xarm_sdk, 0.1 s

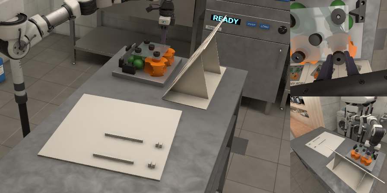R 708 488 1025, -1 0 -100, -17 99 0, 27. Base. Camera 1216 -1181 1760, -28 81 -52, 93 36 5
arm.set_servo_cartesian([707.8, 488.4, 1025.3, -179.8, -0.6, -170.2])
arm.set_gripper_position(209)
base.move(0.0, 0.0, 0.0)

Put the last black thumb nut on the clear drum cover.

arm.set_servo_cartesian([709.8, 493.5, 1021.9, -180.2, -0.5, -168.2])
arm.set_gripper_position(0)
base.move(0.1, 0.0, 0.0)
